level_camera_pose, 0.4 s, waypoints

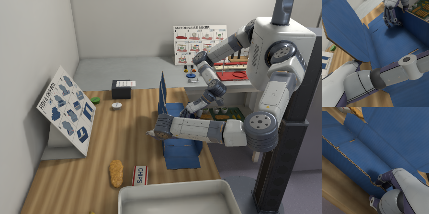R 168 783 1143, -7 100 -2, -98 -7 -19, 0, tips 18 48 120, 24 61 122, 5 60 119, -13 100 121, -28 99 105. L 16 747 896, 0 100 0, 20 0 -98, 96, tips 122 -1 32, 26 -144 96, 4 -154 102, -18 -145 98, -40 -123 85. Base. Camera 797, 1 51 86, 100 -1 0
R542696536493600498402493481000t500500500i500500500m500500500r500500500l500500500 L504687474500600500520500402096t500500500i500500500m500500500r500500500l500500500 B500500500

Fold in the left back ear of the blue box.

R542698536520598503404520482000t503526484i498486495m500488495r501500500l500501500 L505692458500600500543500410096t500501500i501501501r500501500
